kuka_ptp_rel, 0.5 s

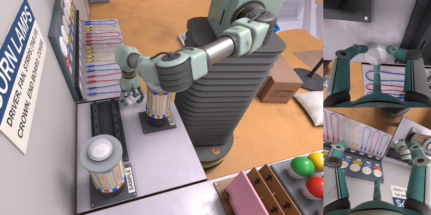R joints 128 4 -102 54 -103 134 92, 522 -22 1239, 0 0 -100, 0 100 0, 142, tips 0 -82 147, 71 41 147, -71 41 147. L joints 85 36 -108 98 -122 84 86, 494 190 788, -1 1 -100, 70 72 0, 49, tips 0 31 146, 28 -17 146, -28 -17 146. Torso joints 339. Base. Camera 450 822 1449, -11 -66 -75, -99 9 7

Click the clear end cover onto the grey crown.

L: PTP_REL {A1 13.84, A2 4.03, A3 2.86, A4 7.13, A5 6.80, A6 11.79, A7 -4.66}
L: GRIP(33.4)
